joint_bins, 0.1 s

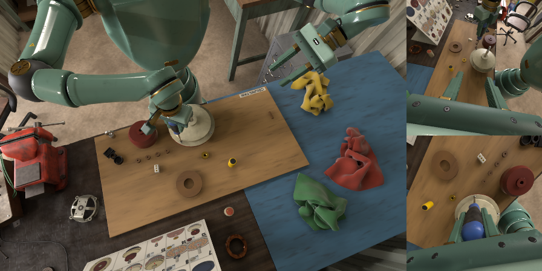R joints 102 23 -91 97 127 -109 -31, 486 -69 217, 1 0 -100, -65 -76 -1, 29. L joints 84 57 -51 92 155 -109 -16, 501 237 359, -1 -71 -70, -100 1 0, 45. Torso joints 293. Base. Camera 770 -78 801, -36 13 -93, 34 94 0

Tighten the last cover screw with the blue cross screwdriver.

134 128 121 129 129 136 164 44 128 128 128 128 128 128 128 105 128 128 128 128
